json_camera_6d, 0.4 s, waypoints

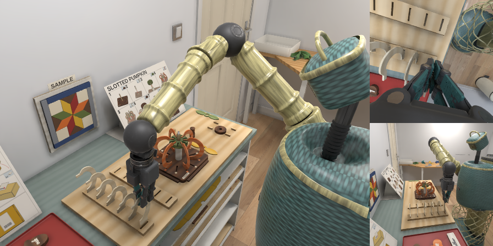R -122 229 852, -2 84 54, 81 33 -49, 3. Camera 803, 2 -84 -54
{"arm": {"position": [-0.122, 0.229, 0.852], "rotation": [0.589, -0.427, 0.686, 0.808, 0.334, -0.486], "gripper": 0.003}}

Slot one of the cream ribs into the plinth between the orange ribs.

{"arm": {"position": [-0.101, 0.191, 0.875], "rotation": [0.891, -0.244, 0.383, 0.454, 0.507, -0.733], "gripper": 0.000}}
